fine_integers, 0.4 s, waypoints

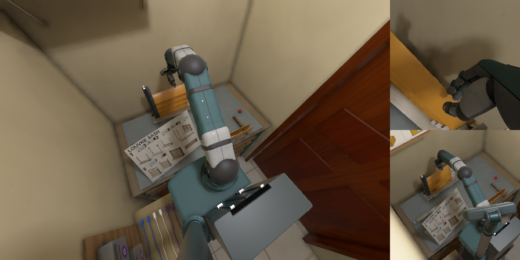R 728 -95 1063, -27 -9 -96, 96 3 -27, 13, tips 15 33 124, 24 62 125, 6 61 125. Base. Camera -1 140 1695, 45 -25 -86, -49 -87 0
72759,-9457,106317,-20705,-21505,3810,1344,1531,3335,12367,2371,6242,12496,624,6116,12505,0,0,0

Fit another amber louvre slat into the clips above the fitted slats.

60433,-17603,102740,-20500,-23930,5077,1403,1555,3227,12457,2371,6142,12496,623,6124,12571,-6,0,4
